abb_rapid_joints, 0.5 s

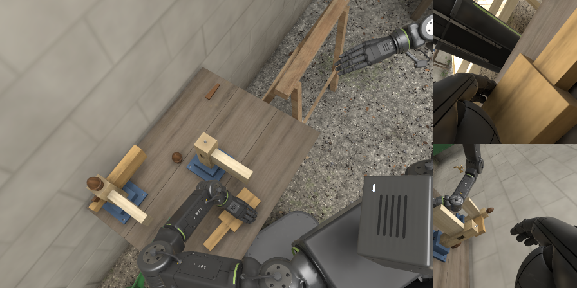R joints 45 89 -30 108 147 -64 -81, 433 -291 406, 37 41 -83, -2 90 43, 81, tips 12 -22 96, 17 101 97, 3 100 99, -11 101 95, -24 98 78. L joints 63 53 -104 106 -73 62 54, 306 162 14, 7 -25 -97, 95 32 -1, 81, tips 13 20 99, 18 -99 99, 3 -99 100, -10 -99 97, -23 -95 80. Torso joints 760. Base. Camera 169 267 1147, 34 -14 -93, -51 -86 -6
T_ROB_R: MoveAbsJ [44.9,88.6,-30.0,108.1,147.4,-64.0,-81.2], vmax, fine, tool0;
T_ROB_R: g_MoveTo 80.6;
T_ROB_R: Set_thumb [12.5,-21.5,96.3];
T_ROB_R: Set_index [17.3,100.9,97.5];
T_ROB_R: Set_middle [3.1,100.5,98.6];
T_ROB_R: Set_ring [-10.7,101.1,95.2];
T_ROB_R: Set_little [-23.6,98.0,77.8];
T_ROB_L: MoveAbsJ [62.6,52.6,-104.4,106.2,-73.5,62.0,54.4], vmax, fine, tool0;
T_ROB_L: g_MoveTo 80.6;
T_ROB_L: Set_thumb [12.8,20.0,98.6];
T_ROB_L: Set_index [17.6,-98.6,98.9];
T_ROB_L: Set_middle [3.4,-98.9,99.9];
T_ROB_L: Set_ring [-10.5,-99.5,96.8];
T_ROB_L: Set_little [-23.1,-95.3,80.2];
Set_torso [760.4];
Set_base [0.0,0.0,0.0];

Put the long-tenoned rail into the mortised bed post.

T_ROB_R: MoveAbsJ [44.9,88.5,-30.0,108.0,147.3,-64.1,-81.2], vmax, fine, tool0;
T_ROB_R: Set_thumb [12.1,-21.8,96.6];
T_ROB_R: Set_index [17.3,101.3,96.8];
T_ROB_R: Set_middle [3.1,100.4,98.8];
T_ROB_R: Set_ring [-10.9,101.0,95.2];
T_ROB_R: Set_little [-23.6,98.3,77.5];
T_ROB_L: MoveAbsJ [62.6,52.6,-104.3,106.2,-73.4,62.1,54.4], vmax, fine, tool0;
T_ROB_L: g_MoveTo 68.3;
T_ROB_L: Set_thumb [9.2,-5.2,104.7];
T_ROB_L: Set_index [17.8,-89.1,103.8];
T_ROB_L: Set_middle [1.4,-79.2,107.4];
T_ROB_L: Set_ring [-14.7,-73.3,103.8];
T_ROB_L: Set_little [-23.3,-96.2,80.0];
Set_base [0.0,0.2,0.0];
